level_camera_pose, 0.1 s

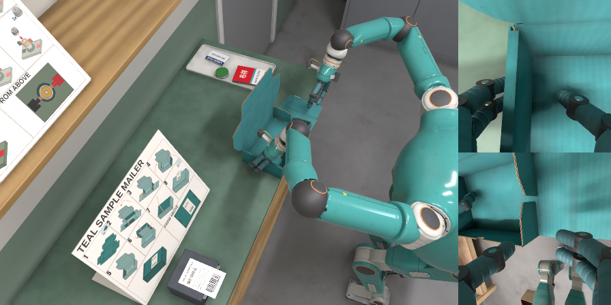R 262 1088 966, -32 88 -36, 47 48 74, 45, tips 0 -31 145, 12 32 146, -12 32 146. L 60 1174 775, -48 86 14, 52 16 84, 49, tips 0 33 145, 12 -33 147, -12 -33 147. Base. Camera 1199, -3 82 57, 100 4 0
R566772492468588464547548574045t500500500i500500500m500500500 L515793444452586514552516584049t500500500i500500500m500500500 B500500500

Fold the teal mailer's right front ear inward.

R575773500456575451540565564055t500494501i500504501m500504501 L515796443451587511552518583058t500510503
